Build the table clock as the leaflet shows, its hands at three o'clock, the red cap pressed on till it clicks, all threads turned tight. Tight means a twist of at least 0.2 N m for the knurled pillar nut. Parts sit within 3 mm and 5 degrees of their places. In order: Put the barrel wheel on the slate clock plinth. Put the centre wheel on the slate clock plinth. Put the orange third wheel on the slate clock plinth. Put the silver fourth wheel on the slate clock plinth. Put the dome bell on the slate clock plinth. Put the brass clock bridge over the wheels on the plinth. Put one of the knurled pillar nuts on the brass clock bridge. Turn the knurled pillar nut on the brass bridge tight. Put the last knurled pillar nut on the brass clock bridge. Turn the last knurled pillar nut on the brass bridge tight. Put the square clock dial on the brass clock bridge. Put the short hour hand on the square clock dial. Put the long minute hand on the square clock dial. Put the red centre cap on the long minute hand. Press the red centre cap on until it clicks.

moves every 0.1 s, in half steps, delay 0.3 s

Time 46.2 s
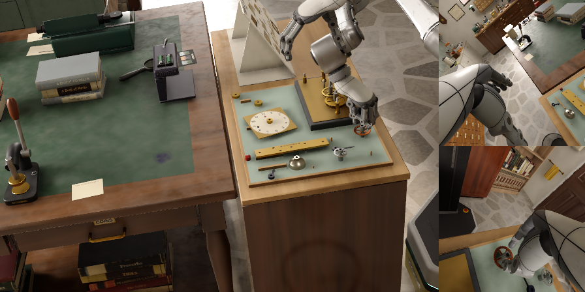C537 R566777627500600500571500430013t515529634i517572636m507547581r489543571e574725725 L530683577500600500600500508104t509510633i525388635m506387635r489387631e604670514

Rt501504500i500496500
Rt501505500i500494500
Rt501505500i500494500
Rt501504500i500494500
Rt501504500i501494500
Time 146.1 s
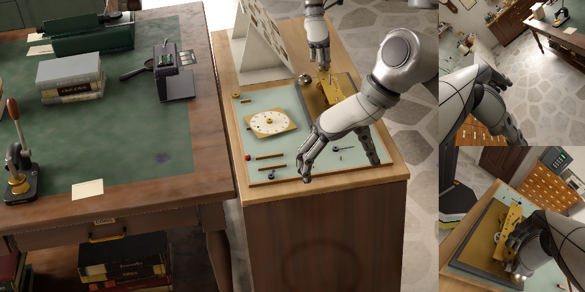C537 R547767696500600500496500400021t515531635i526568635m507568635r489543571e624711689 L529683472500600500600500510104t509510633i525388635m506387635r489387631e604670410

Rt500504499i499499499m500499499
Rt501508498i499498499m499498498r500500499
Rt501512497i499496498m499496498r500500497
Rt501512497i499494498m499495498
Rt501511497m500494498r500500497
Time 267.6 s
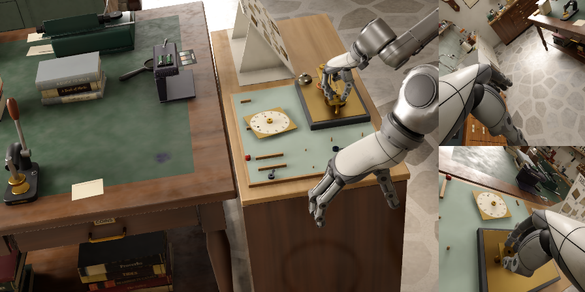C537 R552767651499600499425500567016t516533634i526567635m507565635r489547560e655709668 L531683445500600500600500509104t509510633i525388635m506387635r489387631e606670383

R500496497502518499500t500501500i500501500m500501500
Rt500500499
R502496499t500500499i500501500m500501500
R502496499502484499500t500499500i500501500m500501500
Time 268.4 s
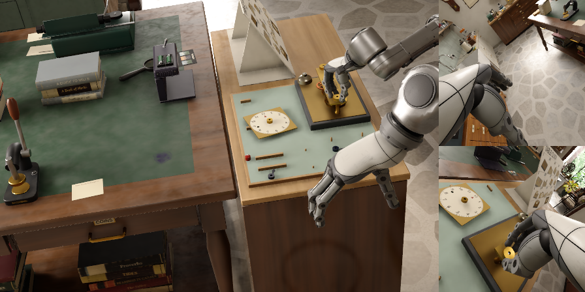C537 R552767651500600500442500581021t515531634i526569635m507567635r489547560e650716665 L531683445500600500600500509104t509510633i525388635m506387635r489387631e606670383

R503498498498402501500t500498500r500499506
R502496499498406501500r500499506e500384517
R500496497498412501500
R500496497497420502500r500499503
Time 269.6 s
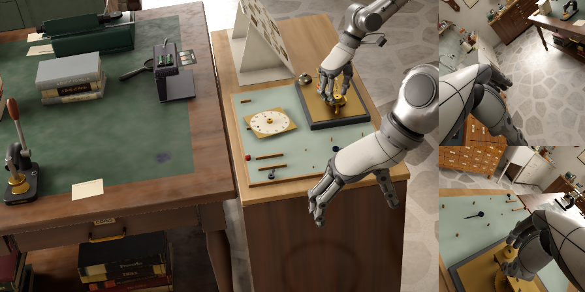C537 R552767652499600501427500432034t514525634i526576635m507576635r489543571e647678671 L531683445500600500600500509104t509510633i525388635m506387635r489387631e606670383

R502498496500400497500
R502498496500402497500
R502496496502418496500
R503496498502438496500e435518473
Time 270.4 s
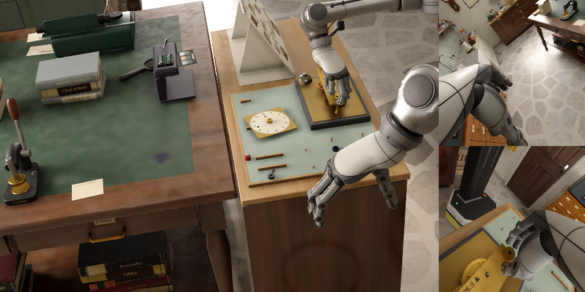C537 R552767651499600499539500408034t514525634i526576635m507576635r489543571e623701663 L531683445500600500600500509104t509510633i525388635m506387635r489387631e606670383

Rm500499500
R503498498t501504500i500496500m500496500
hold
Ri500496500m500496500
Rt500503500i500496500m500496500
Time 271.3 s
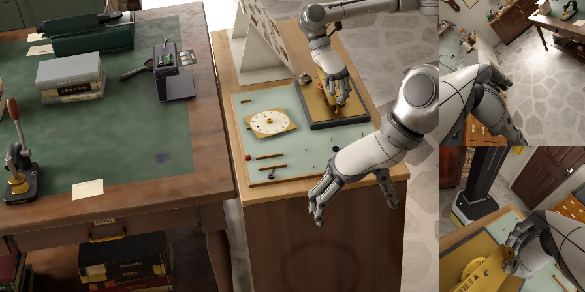C537 R552767651500600500539500408023t515530634i526569635m507569635r489543571e622701662 L531683445500600500600500509104t509510633i525388635m506387635r489387631e606670383

Rt500499500i499500500m500499500
Rt500504499i499499499m500498499r500500499
Rt501509498i499497499m500497498r500500497
Rt501511497i499495498m500495497
R502498499t500509498m500495498r500500497
Rt500509498i499494499m500494498r500500497
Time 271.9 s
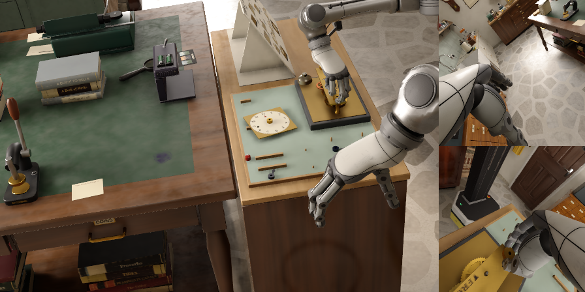C537 R552767651500600500539500408018t516532634i525567635m507567635r489543570e623701662 L531683445500600500600500509104t509510633i525388635m506387635r489387631e606670383

R503500498t500509498r500500497
R503500498500502500500t500509498r500501497
R502500499500520500500t500510497r500501497
R502500499500544500500t500510497r500501497
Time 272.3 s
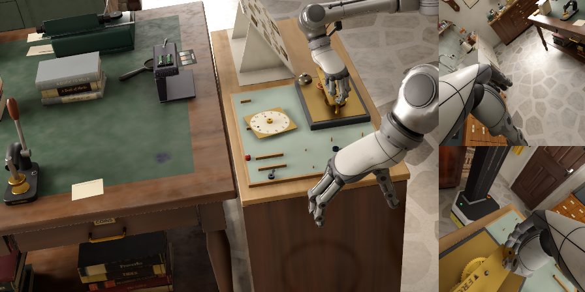C537 R552767651500600500539500408017t516533634i525566635m507567635r489543566e623701662 L531683445500600500600500509104t509510633i525388635m506387635r489387631e606670383

R503500500500570500500t500510497r500501497
R503500500501590502500t500510497e574466530
R503500500501598502500t500510497r500501498
R503500500500598503500t500509498r500502499e575436524
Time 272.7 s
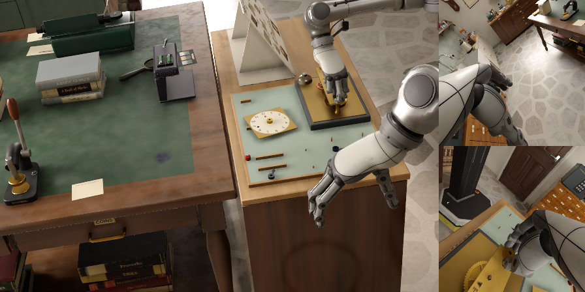C537 R552767651500600500509500400017t516533634i525566636m507567635r489545562e630699665 L531683445500600500600500509104t509510633i525388635m506387635r489387631e606670383

R503500500500598503500t500510498
R501500502500596503500t500510498
R503500500500578503500t500509498e510410500
R503500500500558503500t500509497
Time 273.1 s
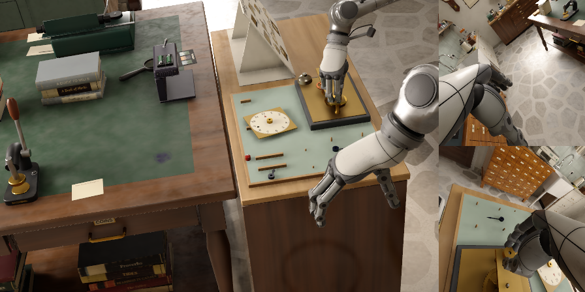C537 R552767651501600501439502421017t516533634i525566636m507567635r489547560e645685671 L531683445500600500600500509104t509510633i525388635m506387635r489387631e606670383

R501500502500548503500t500509497
R503500498500544503500t500510497m499495498e522508503
R504502495500552503500t500510497e547568510
R503502498500568503500t500510497i500496498e566616508
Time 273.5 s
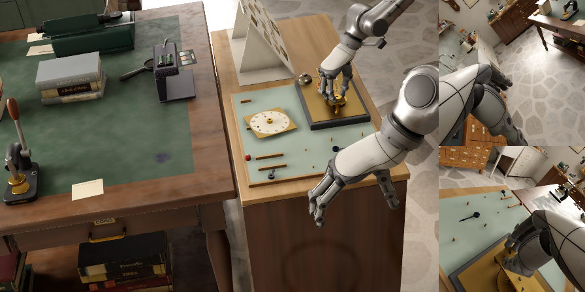C537 R552767651501600501409501460017t516533634i525566636m507566635r489547560e647669670 L531683445500600500600500509104t509510633i525388635m506387635r489387631e606670383

R504500502500582503500t500510498
R504500502501592502500t500510498
R503498500501598502500t500509498
R502498499501600502500t499509498
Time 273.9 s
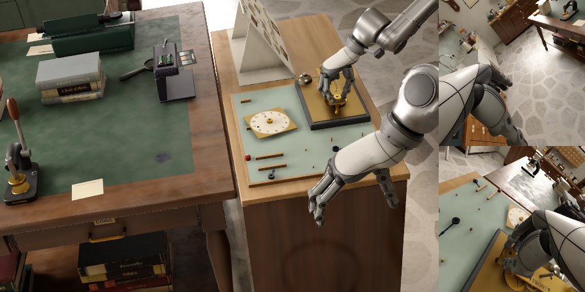C537 R552767651501600499400501507017t516533633i526566635m506567635r489547560e658688672 L531683445500600500600500509104t509510633i525388635m506387635r489387631e606670383

R502498499503596500500t499509498i498495499
R502498499503578500500t499509498e437566472
R502498499502556499500t500507498i499496499m500498499
R502498499502530499500t500502499i500499499m500499500
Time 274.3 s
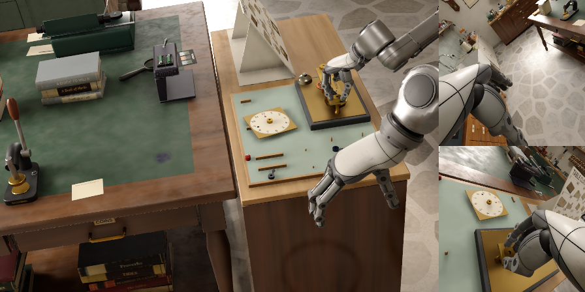C537 R552767651499600499431500573016t516533634i526566635m506565635r489547560e654713666 L531683445500600500600500509104t509510633i525388635m506387635r489387631e606670383

R502496499502510499500t500500499i501501500m500501500
Rt500499500m500501500
R502496499502496499500i500501500m500502500
R502496499502476499500i500502500
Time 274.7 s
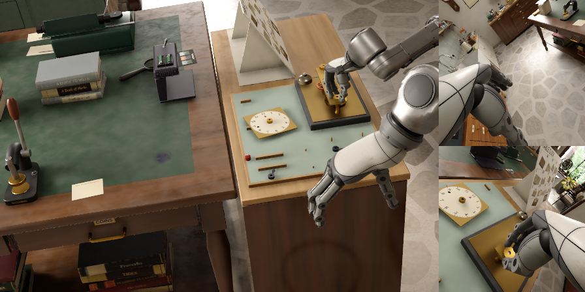C537 R552767651499600500453500588018t516532634i526567635m506566635r489547560e647718664 L531683445500600500600500509104t509510633i525388635m506387635r489387631e606670383

R503498500500450500500t500497500i500504500m500504500
R503498500498426501500t499493500i500508500m500508500r500498504
R504496499498410501500t499493500r500499505e551416529
R504496499498402501500t499496500i499504500r500499506
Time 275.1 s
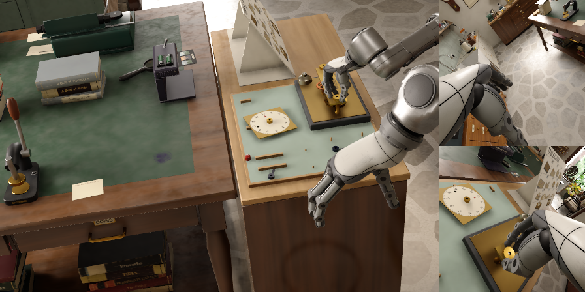C537 R552767651500600500437500577022t515530634i527569635m506569635r489547560e651714666 L531683445500600500600500509104t509510633i525388635m506387635r489387631e606670383

R502496499498402501500t500500501r500499506
R500496497498408501500t500501500i499501500m501501500
R502496496497414502500r500498504
R502494499497428502500
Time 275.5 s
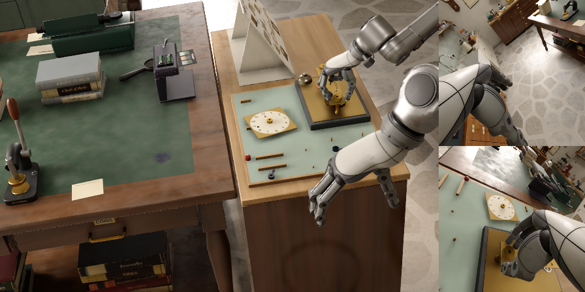C537 R552768651501600501402501517035t514524634i526575635m506576635r489545567e659693671 L531683445500600500600500509104t509510633i525388635m506387635r489387631e606670383

R501492504500444503500
R502492506500454503500
R503494500500454500500
R502494496499442498500e494568505
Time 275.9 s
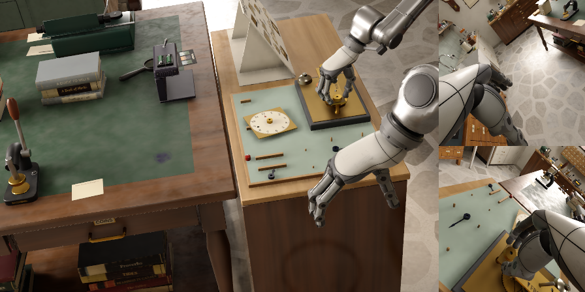C537 R552768651500600501407500463035t514525634i525576635m507576635r489543571e649670671 L531683445500600500600500509104t509510633i525388635m506387635r489387631e606670383

R502496496499424498500
R502496496499410498500
R500496497499402498500
R500496497499400498500
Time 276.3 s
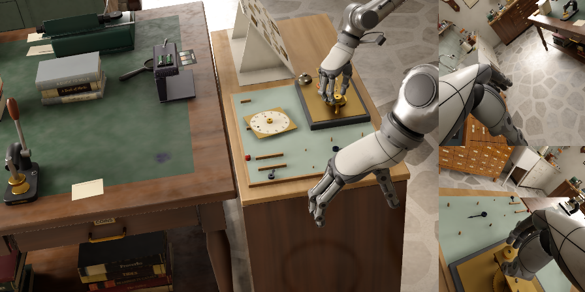C537 R552767651499600501433500426035t514525634i525576635m507576635r489543571e647681671 L531683445500600500600500509104t509510633i525388635m506387635r489387631e606670383

R502498496500400497500
R502498496502410496500e412540465
R502496496502428496500
R503494498502452499500
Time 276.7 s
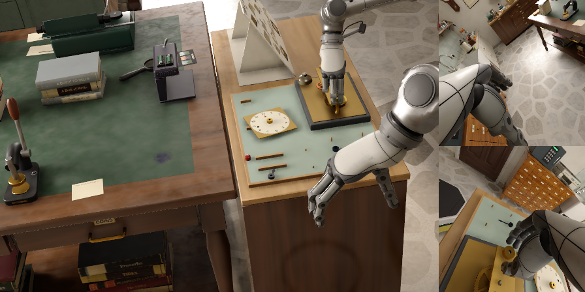C537 R552767651498600500502500400035t514525634i525576635m507576635r489543571e632698666 L531683445500600500600500509104t509510633i525388635m506387635r489387631e606670383

R503496498502478499500
hold
R502498499
hold
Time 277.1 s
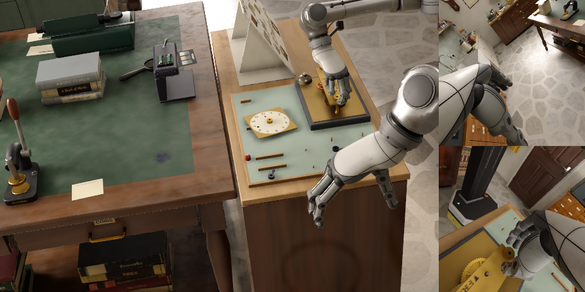C537 R552767651499600500539500408035t514525634i525576635m507576635r489543571e623701663 L531683445500600500600500509104t509510633i525388635m506387635r489387631e606670383

Rt500503500i500498500m500497500
R502498499t501505500i500496500m500495500
hold
Rt501504500i500496500m500495500
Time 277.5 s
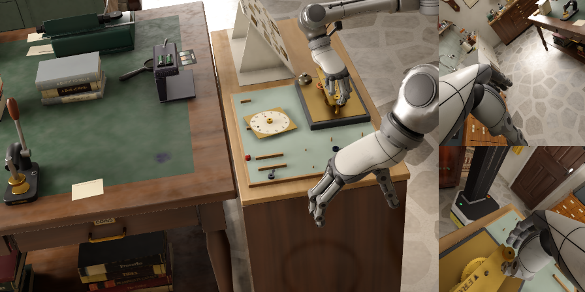C537 R552767651500600500539500408034t514526634i525576635m507576635r489543571e623701662 L531683445500600500600500509104t509510633i525388635m506387635r489387631e607670383

Rt501504500i500496500m500495500
Ri500496500m500495500
Rt501503500i500496500m499500500
Rt501504500i500496500m500501500
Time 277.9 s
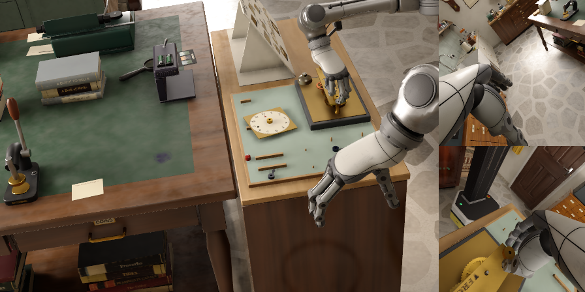C537 R552767651500600500539500408022t515531634i525571635m507569635r489543571e622701662 L531683445500600500600500509104t509510633i525388635m506387635r489387631e606670383

Rt500501500i500500499m500498500
Rt500505499i500498499m500495499r500500499
R503498498500498500500t501509497i499496499m500494498r500500497
Rt500507498i499497499m500496498
Rt500507498i499496499m500495498r500500497
R502498499t500507498r500500497
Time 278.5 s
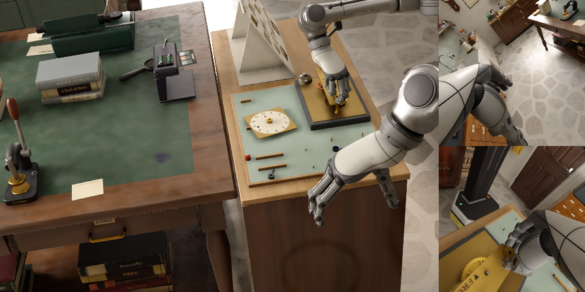C537 R552767651500600500539500408018t516534634i526568635m507568636r489543571e622701662 L531683445500600500600500509104t509510633i525388635m506387635r489387631e606670383

Rt500507498r500500497
R503500500t500507498r500501497
R503500500500512500500
R502500499500532500500t500507498r500501497
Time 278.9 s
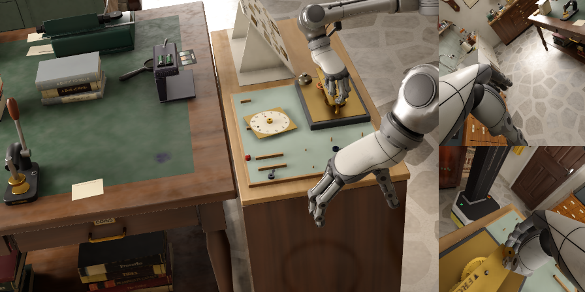C537 R552767651500600500539500408017t516534634i525568635m507567635r489543566e622701662 L531683445500600500600500509104t509510633i525388635m506387635r489387631e606670383

R503500498500556500500t500509498r500501497
R504500499501580502500t500510497i499495499m499494498e566470528
R503500500501594502500t500511497r500501498
R503498500498600501500t500510497r500502499
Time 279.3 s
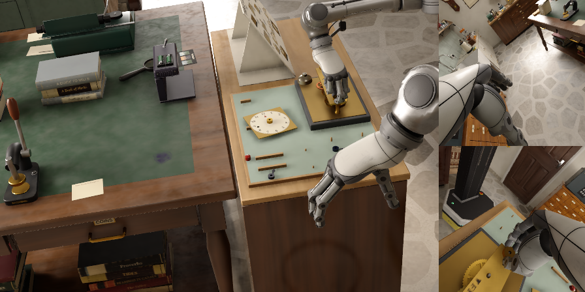C537 R552767651500600500517500401017t516534634i525568635m507567635r489545562e628700665 L531683445500600500600500509104t509510633i525388635m506387635r489387631e606670383

R503498500500600503500t500510497
R503500500500596503500t500510497i499494498e551410515
R502500499500588503500t500509497
R500500500500568503500t500509497e502414496
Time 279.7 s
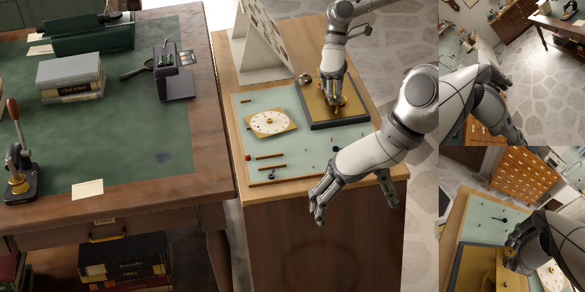C537 R552767651501600501446502416016t516535634i526568635m506567635r489547560e644688670 L531683445500600500600500509104t509510633i525388635m506387635r489387631e606670383

R501498502501552504500t500510498e501442494
R503498500500546503500t500510498m501496499e516486501
R502500496498546501500t500510497m501497499e533536508
R504502495500560503500t500511497e560604513
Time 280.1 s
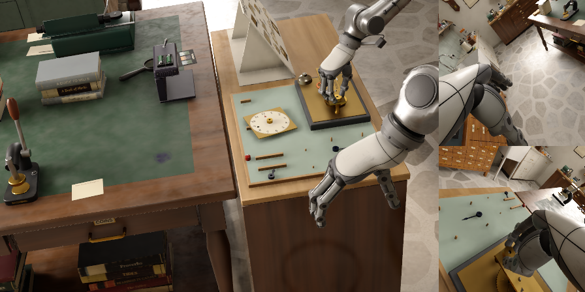C537 R552768651501600501410501456016t516535634i526568635m506565635r489547560e647669670 L531684445500600500600500509104t509510633i525388635m506387635r489387631e606670383

R503500498500576503500t500511497i499495499
R503498500502588503500t500511497e541636495
R502498499502594503500t500511497
R500498497501598502500t500511497
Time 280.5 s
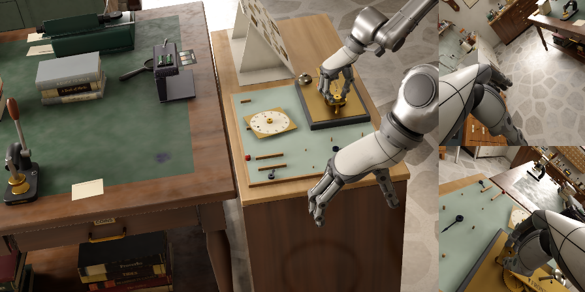C537 R552768651501600499400501499016t516534634i526568635m507566635r489547560e657685672 L531683446500600500600500509104t509510633i525388635m506387635r489387631e606670383

R499498498500600500500t500511497
R499498498503588500500t500511497
R500498497503568500500t500511497e440558472
R500498497502544499500t500505499i500498500m500499500
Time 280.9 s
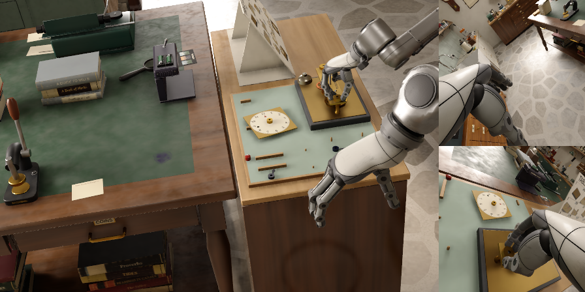C537 R552768651500600499426501567016t516533634i525567635m507565635r489547560e655710668 L531683445500600500600500509104t509510633i525388635m506387635r489387631e606670383

R500496500t500501500i500501500m500501500
Rt500499500
R502496499i500501500m500501500
R502496499502486499500t500500499i500502500m500501500
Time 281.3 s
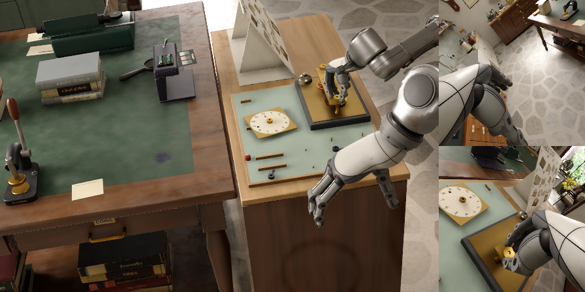C537 R552767651499600500453500588018t515532634i526567635m507566635r489547560e647718664 L531683445500600500600500509104t509510633i525388635m506387635r489387631e606670383

R502496499502464499500t500500499i500502500m500502500
R503498500500438500500t499496500i500506500m500506500r500499501
R504498499498416501500t499493500i500507500m500509500r500498505e553426528
R504496499498404501500r500497507
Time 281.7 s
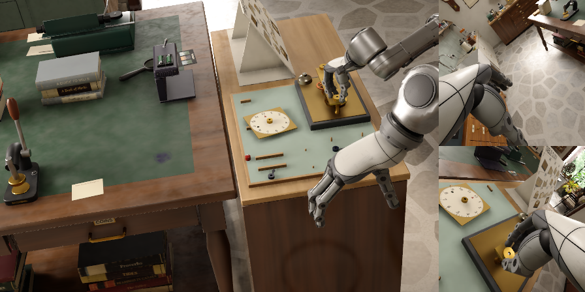C537 R552767651500600501442500581021t515530634i525569635m507567635r489547560e649715665 L531683445500600500600500509104t509510633i525388635m506387635r489387631e606670383

R503496500498402501500t500498500r500498507
R502496499498406501500r500499505
R502498496498412501500r500500503
R502496496498420501500r500500502
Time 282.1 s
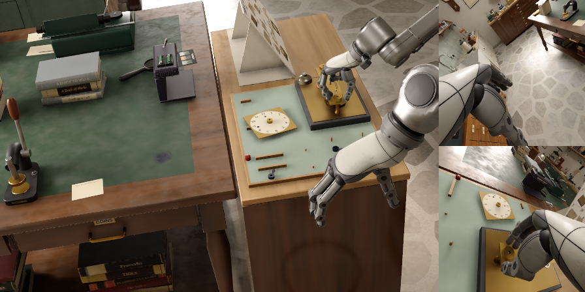C537 R552767651501600501403501526035t514524634i525576635m507576635r489544567e659696671 L531683445500600500600500509104t509510633i525388635m506387635r489387631e606670383

R501494502498436501500
R500492507498450501500
R501492504498454501500
R503496498500450500500
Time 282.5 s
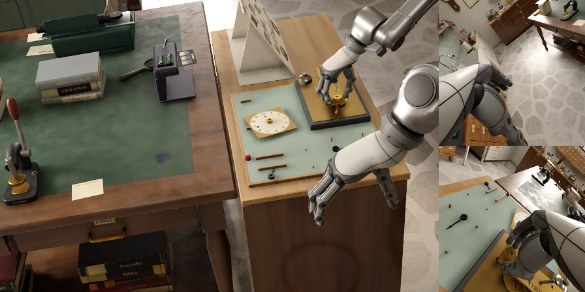C537 R552768651501600501406501467034t514525634i525576635m507576635r489544571e650672671 L531683445500600500600500509104t509510633i525388635m506387635r489387631e606670383

R505496496499434498500
R503496498499416498500
R502496496499404498500
R501498494499402498500
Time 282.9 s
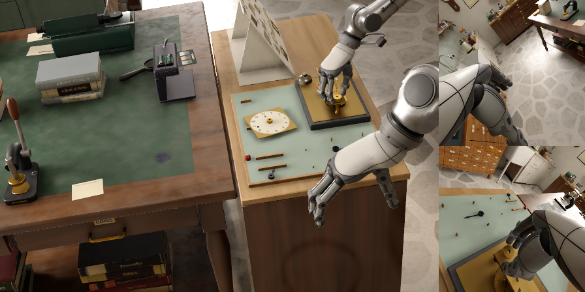C537 R552767652500600501427501432034t514525634i525576635m507576635r489544571e647677671 L531683445500600500600500509104t509510633i525388635m506387635r489387631e606670383

R500498497500402497500
R502496496502402496500
R502496496502418496500
R502496499502438496500
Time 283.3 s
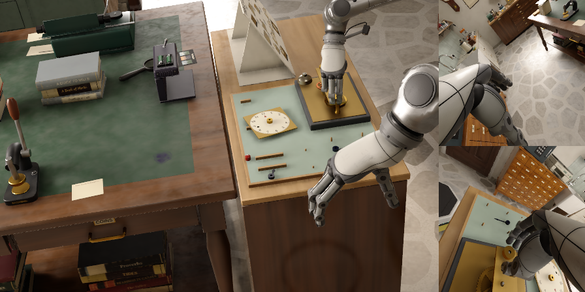C537 R552767652498600500491500400034t514525634i525576635m507576635r489544571e635696668 L531683445500600500600500509104t509510633i525388635m506387635r489387631e606670383

R504498499500464497500
hold
hold
R502496499
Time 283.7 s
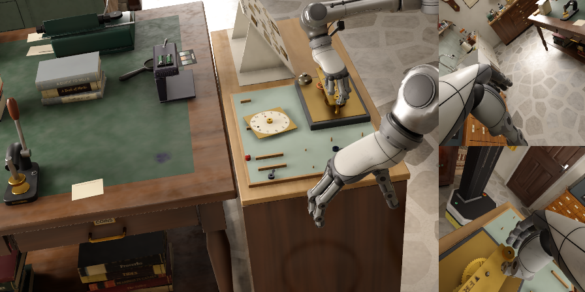C537 R552767651499600499538499408034t514525634i525576635m507576635r489544571e623701663 L531683445500600500600500509104t509510633i525388635m506387635r489387631e606670383

R502496499502500499500t500501500i500499500m500499500
R503498498t501505500i500496500m500495500
hold
Rt501504500i500496500m500495500
